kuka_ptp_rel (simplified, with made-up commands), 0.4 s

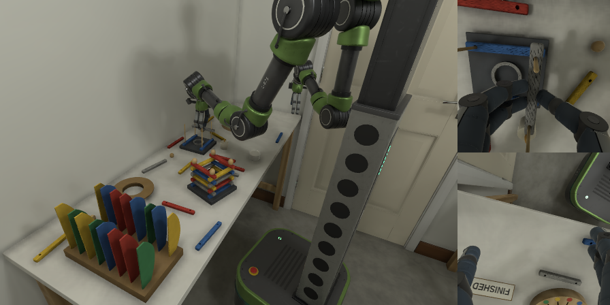R joints 37 -12 129 -13 -79 -161, 345 -451 902, 0 0 -100, -54 84 0, 126, tips 0 -75 145, 12 75 147, -12 74 147. L joints -13 18 88 35 -86 121, 577 42 867, 0 0 -100, 24 -97 0, 8, tips 0 11 144, 12 -14 146, -12 -14 146. Torso joints 635. Base. Camera -204 877 1381, 52 -70 -50, -78 -62 5

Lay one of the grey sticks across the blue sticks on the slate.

R: GRIP(125.8)
L: PTP_REL {A1 0.00, A2 -0.41, A3 -3.97, A4 0.34, A5 3.59, A6 -2.55}
L: GRIP(0.0)
